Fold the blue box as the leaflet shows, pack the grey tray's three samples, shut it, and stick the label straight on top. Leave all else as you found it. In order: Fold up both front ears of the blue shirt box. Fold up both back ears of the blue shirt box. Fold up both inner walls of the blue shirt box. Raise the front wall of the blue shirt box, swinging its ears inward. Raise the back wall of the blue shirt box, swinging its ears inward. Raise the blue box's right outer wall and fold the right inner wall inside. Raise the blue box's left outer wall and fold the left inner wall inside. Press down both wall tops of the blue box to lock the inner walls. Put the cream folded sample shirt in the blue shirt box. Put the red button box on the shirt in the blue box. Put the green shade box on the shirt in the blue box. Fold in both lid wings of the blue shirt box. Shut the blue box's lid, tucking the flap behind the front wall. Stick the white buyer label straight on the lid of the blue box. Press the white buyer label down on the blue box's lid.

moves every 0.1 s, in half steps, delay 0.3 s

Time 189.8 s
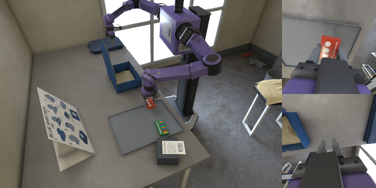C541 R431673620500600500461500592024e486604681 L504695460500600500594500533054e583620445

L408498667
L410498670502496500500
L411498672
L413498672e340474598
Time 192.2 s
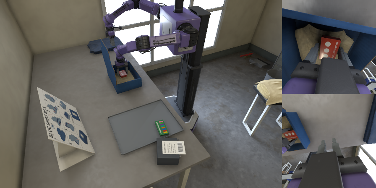C541 R430674620500600500461500592024e486604681 L453714562500600499592500539066e499618506

L498488500
L500472500
L500442500
L503416494e506452475
L516396462502502500500
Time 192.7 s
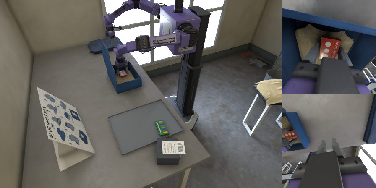C541 R430674620500600500461500592024e486604681 L452712562500600499592500539066e499617505

L533394424500504500500
L552418381500506500500e553430375
L566450357500506498500e566450367
L574480342500506498500e582472359
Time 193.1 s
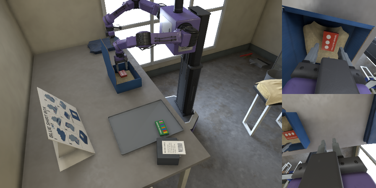C541 R430674620500600500461500592024e486604681 L454697557500600500592501538066e502607497

L575492338500506498500e595482365
L575498336498506498500e606494373
L575498336498506498500e621504380
L577500336498506498500e631516390
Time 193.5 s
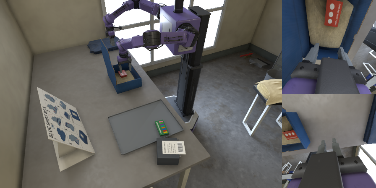C541 R430674620500600500461500592024e486604681 L466690533499600500594501535066e515600474

L577502336e644520402
L577502336498506498500e652530415
L577504336e659542431
L579504337498506498500
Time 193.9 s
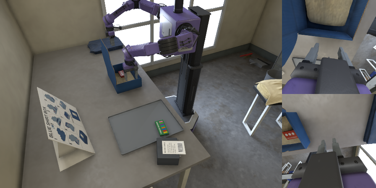C541 R430674620500600500461500592024e486604681 L478690505499600500595501532066e536601455

L579506337498506498500
L579508339
L579514339498506498500
L581522341
